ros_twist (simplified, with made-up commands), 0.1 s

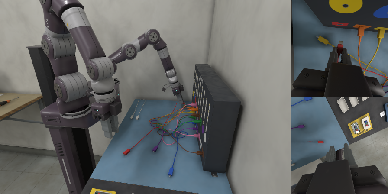R 256 -291 230, 5 -2 -100, -30 -95 0, 26. L 525 339 69, 37 -5 -93, -9 -100 2, 15. Base. Camera 464 -731 562, -17 90 -40, 98 17 -3

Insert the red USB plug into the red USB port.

right_twist: {linear: {x: 0.000, y: 0.000, z: 0.000}, angular: {x: 0.00, y: 0.00, z: 0.00}}
right_gripper: {position: 0.026}
left_twist: {linear: {x: 0.080, y: 0.020, z: -0.021}, angular: {x: 0.06, y: 0.02, z: 0.26}}
left_gripper: {position: 0.000}
cmd_vel: {linear: {x: 0.000, y: 0.000}, angular: {z: 0.00}}
